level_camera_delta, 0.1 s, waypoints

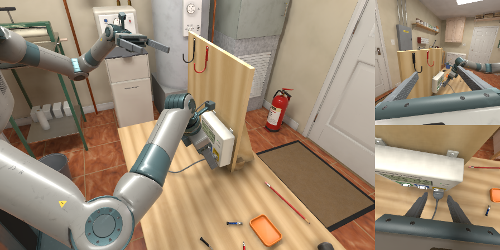R 79 548 544, 37 92 15, 38 0 -92, 64. L -127 265 848, 75 7 -65, -63 -20 -75, 128. Camera 612, 1 59 80, 100 -1 0

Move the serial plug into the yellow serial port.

R483484493500500500500 L500500500
